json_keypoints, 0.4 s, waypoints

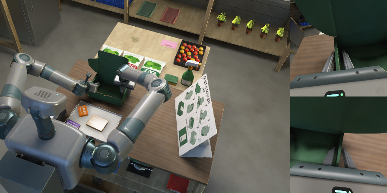R 707 -95 32, 15 0 -99, 2 -100 0, 34. L 732 129 21, 78 -1 -63, -1 -100 0, 30. Base. Camera -430 -503 1529, 61 15 -78, 32 -95 7
{"right": {"points": [688.8, -95.1, 150.2, 706.1, -67.7, 31.5, 707.0, -121.6, 31.5]}, "left": {"points": [638.6, 129.2, 96.5, 731.7, 103.5, 20.9, 732.2, 153.6, 21.1]}, "base": [0.0, 0.0, 0.000]}

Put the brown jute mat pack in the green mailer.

{"right": {"points": [687.5, -95.4, 204.1, 704.9, -68.0, 85.4, 705.9, -121.9, 85.4]}, "left": {"points": [624.2, 131.2, 161.1, 718.1, 105.7, 86.6, 718.6, 155.8, 87.0]}}
